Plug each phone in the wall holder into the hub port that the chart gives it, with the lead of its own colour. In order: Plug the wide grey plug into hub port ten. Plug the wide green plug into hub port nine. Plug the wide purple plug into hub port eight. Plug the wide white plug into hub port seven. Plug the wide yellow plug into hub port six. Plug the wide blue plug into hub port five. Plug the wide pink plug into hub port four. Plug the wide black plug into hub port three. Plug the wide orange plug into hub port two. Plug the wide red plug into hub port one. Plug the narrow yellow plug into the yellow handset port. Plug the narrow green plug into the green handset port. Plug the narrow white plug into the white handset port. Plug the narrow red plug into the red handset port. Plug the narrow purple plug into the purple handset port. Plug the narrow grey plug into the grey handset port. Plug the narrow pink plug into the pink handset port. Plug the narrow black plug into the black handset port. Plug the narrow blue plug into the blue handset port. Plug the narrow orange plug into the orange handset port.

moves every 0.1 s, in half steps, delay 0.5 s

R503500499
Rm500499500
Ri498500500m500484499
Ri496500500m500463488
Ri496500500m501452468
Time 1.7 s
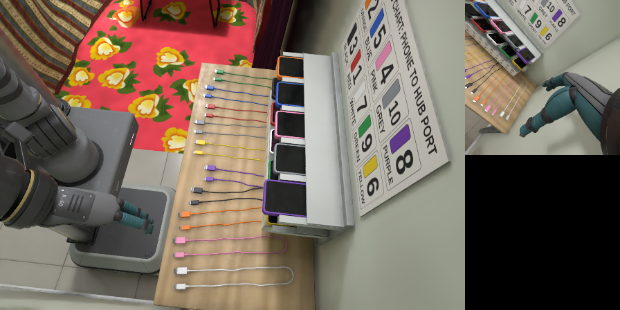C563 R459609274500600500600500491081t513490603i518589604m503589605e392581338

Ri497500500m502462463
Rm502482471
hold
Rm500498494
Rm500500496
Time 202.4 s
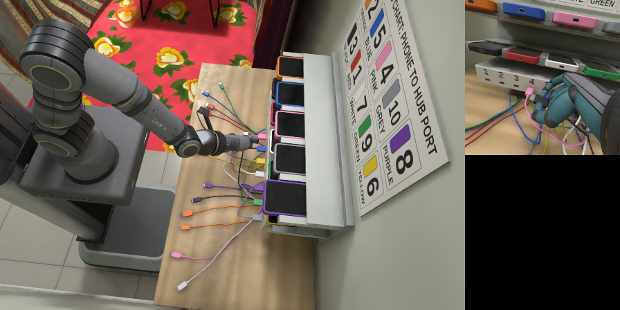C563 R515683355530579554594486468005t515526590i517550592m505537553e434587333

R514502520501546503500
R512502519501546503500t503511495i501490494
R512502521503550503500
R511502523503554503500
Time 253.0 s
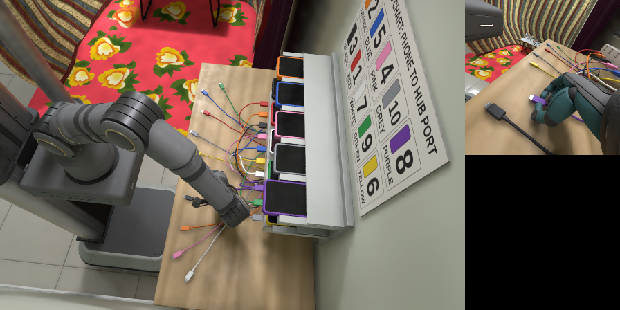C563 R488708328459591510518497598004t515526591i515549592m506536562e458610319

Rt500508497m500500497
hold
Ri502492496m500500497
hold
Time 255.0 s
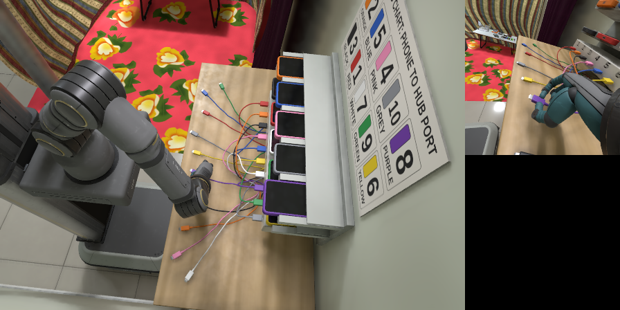C563 R479703335468591528561497579003t515527590i517548592m506537553e445595321

hold
Rt502508497m500501499
hold
hold
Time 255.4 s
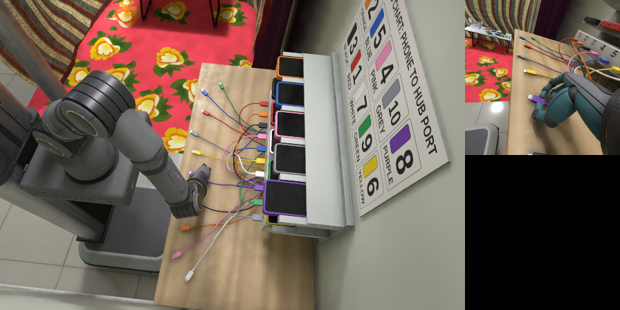C563 R478709336469591529565498576003t515527590i517548592m506537553e448599319

Rt501504498i500496498
Rt499500500i500499500m500499501
Rt500499500i500501500
Rt500498500i500502500
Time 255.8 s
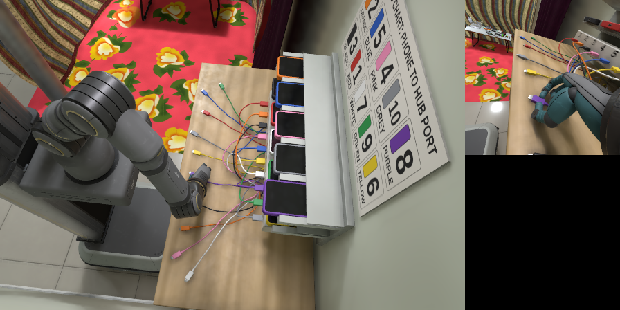C563 R478709336469591529564497576003t515527590i517548592m506538553e448599319

Rt500498500i500503500
Rt500497500i500503500
Rt499495500i499506500m500500503
Rt499496501i498505500m500500505
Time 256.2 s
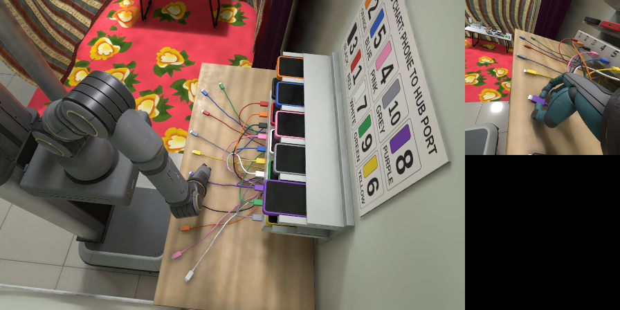C563 R478709336469591529564497576004t515526591i517548592m506538553e448599319

Rt499497500m500499506
Rm499500505
Rm499500504
hold
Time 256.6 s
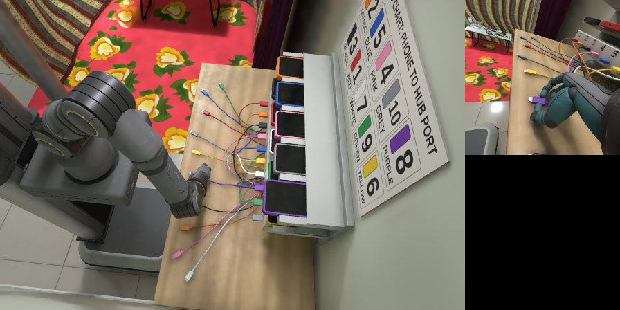C563 R478709336469591529564497576008t515524590i517551592m506537554e448599319

R501496498m500500502
R501492498
R500486500t500501500
R500480500t500502500
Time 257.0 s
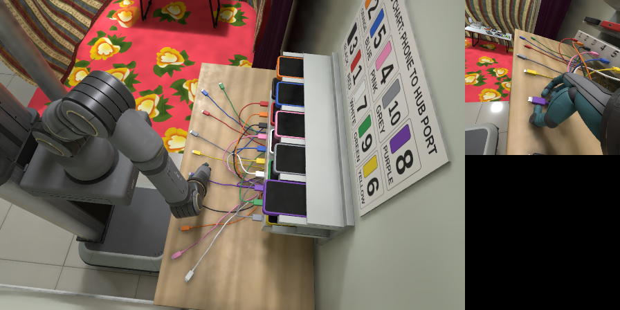C563 R478709336469591529564497576013t514520590i515556592m505537560e448599319

R501470509501496503500
R507456523503492503500t500502500
R513456549504484508500
R521466575507474511500
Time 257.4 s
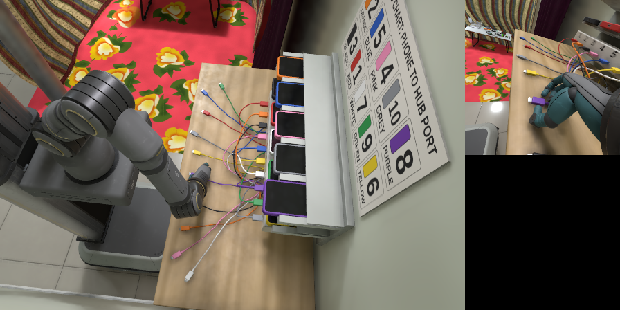C563 R478708336469591529565497576014t514520590i515556592m505537562e448598319

R522488584506472513500
R515508573505478510500
R507518547
R500514523
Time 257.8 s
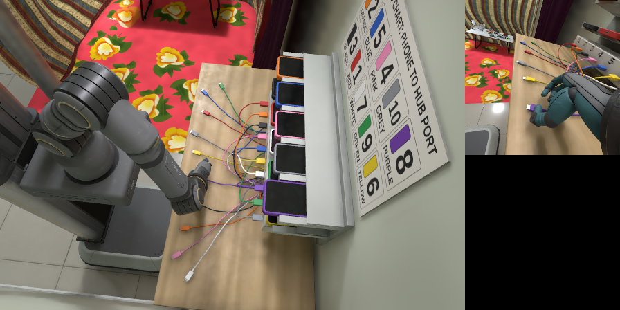C563 R478703338468590529563497578012t514522590i515556592m505537562e446596321

hold
hold
R500500500502500501500
hold
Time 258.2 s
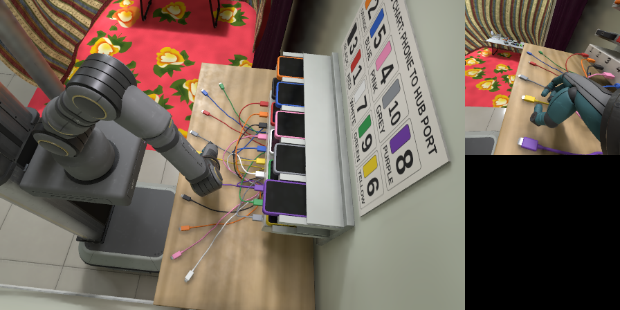C563 R481701351458587526551499586011t514523590i515556592m505537562e448597326

hold
hold
R492506510500488500500
R485514518500478500500
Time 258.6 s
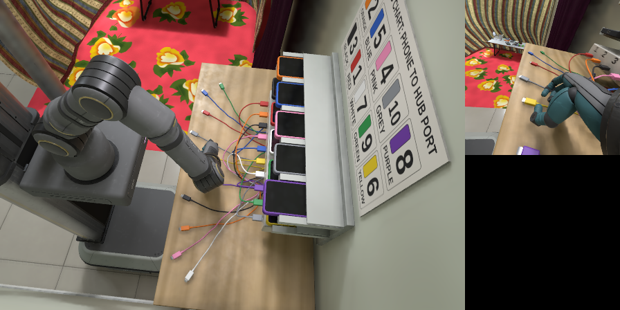C563 R481703353458587526551499586011t514523590i515556592m505537562e450598327

R484526522500474500500
R488534515500478500500
R495534509500486500500
R497528503
hold
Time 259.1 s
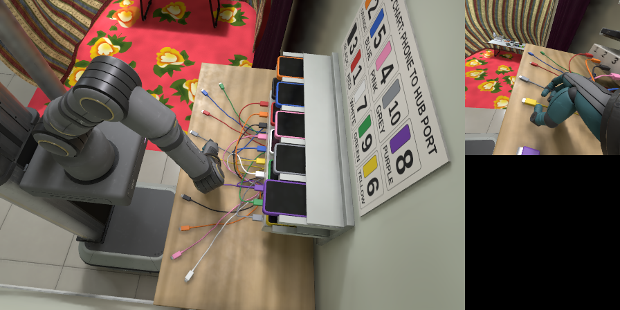C563 R481703353457586526550498587011t514523590i515556592m505537562e450598327

R498508499
Ri499500500
hold
Ri499500500
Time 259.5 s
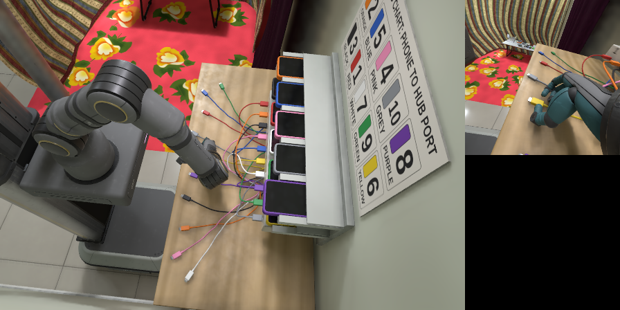C563 R479708356454586521538498593011t514523590i515556592m505537562e454602328

Rt500500501
hold
Rt500499502
hold
Ri499501500
Rt500504501i501495500
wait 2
R499500502t499503500i500495500
R499496502i500495500
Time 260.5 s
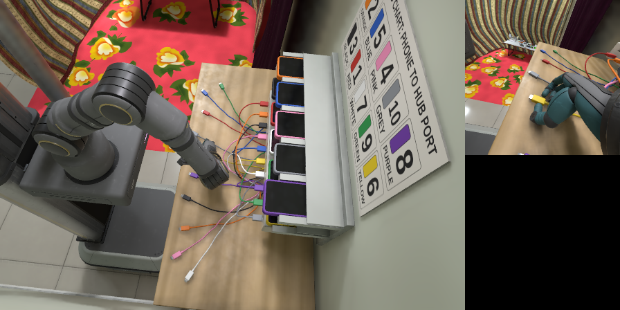C563 R479709356454586520537498593010t515523590i514556591m505537562e455603328

R499490502
R500484500t499500499i500498499
R501478498t500503498i501497497m500500497
R501474498t500502499i500498498
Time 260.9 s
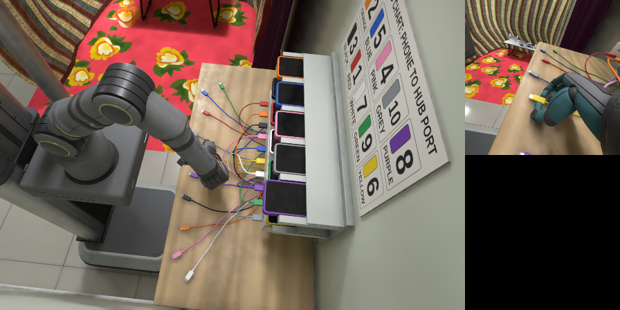C563 R478709356454586520537498593005t516526590i515551591m505537562e455603328

R501472498t501504499i501496499e482482496
R500476500m500500497
hold
Rm500500497
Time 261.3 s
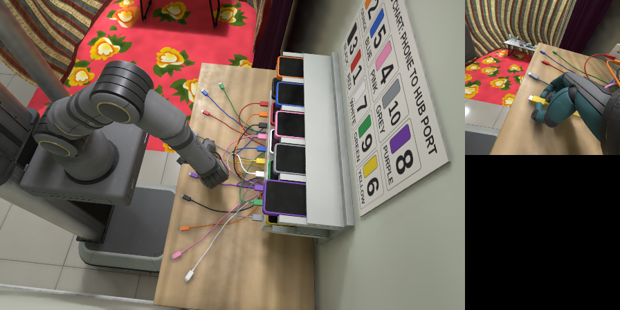C563 R478708356454586520537498593004t515526590i515549592m505537562e454602329

hold
hold
Rm500500498
hold
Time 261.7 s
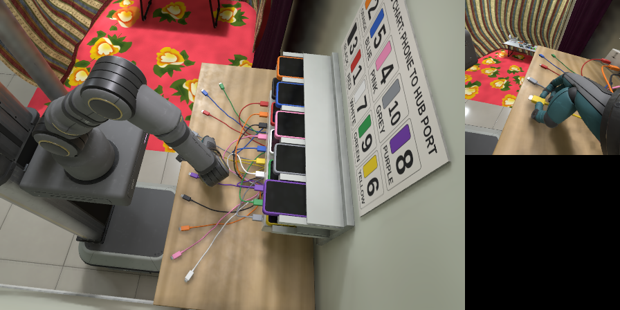C563 R478704356454586520537498593003t515527590i516548592m505537559e452600328

hold
R504478495
R508454490502502501500
R521428476512514502500
R533420460524528504500
R545426444536542506500i500496498
R551438433543550504500t501505498i500495497m500501499
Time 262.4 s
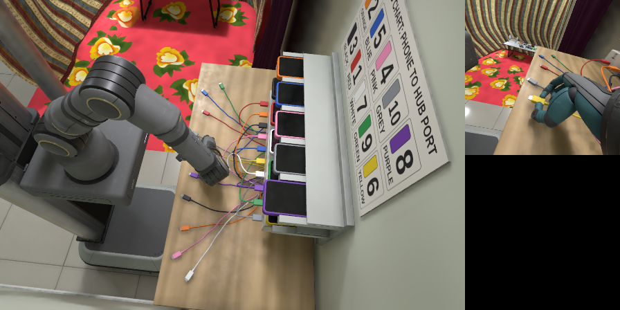C563 R478703356454586520537498593003t515527590i516548592m505537555e451599328

R554456428544556502500t501506498
R555470426542560500500t501507497i501494496
R553482427537562498500i501493496m500500499
R549490430534562495500t501508497
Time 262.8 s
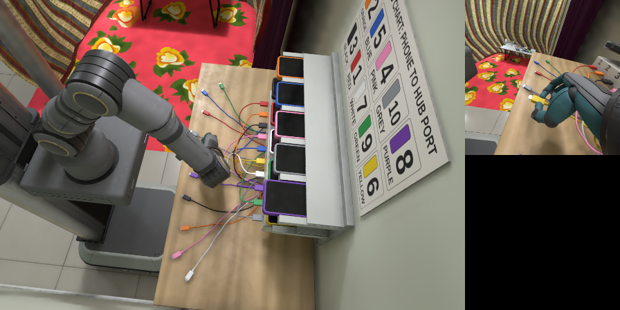C563 R481694353455585527543494590003t515527590i516548592m505537555e447596327

R548496434528564493500
R546500435523568493500
R544502439516570495500
R542502440512570496500
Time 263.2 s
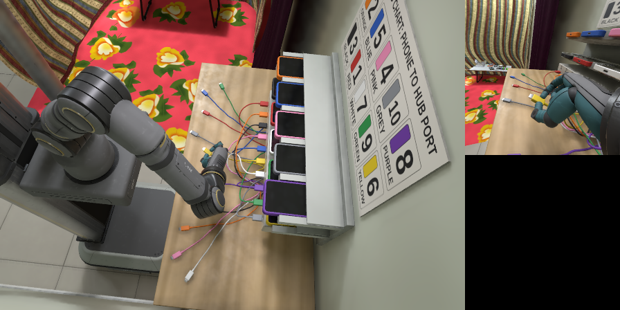C563 R490685343467574558567475570004t515527590i515548592m505538554e447598319

R540502444507570498500
R537502447504572499500
R536500451503572503500
R535500455500572506500
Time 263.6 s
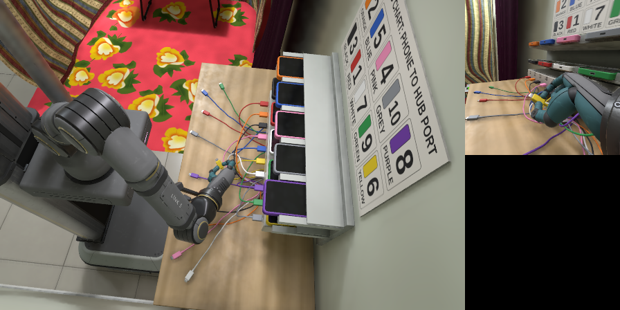C563 R499683332494563578586463536003t516527591i515548592m505537553e446601311

R531498458499570510500
R530496462500570513500
R528494463501570515500
R525492464501570515500
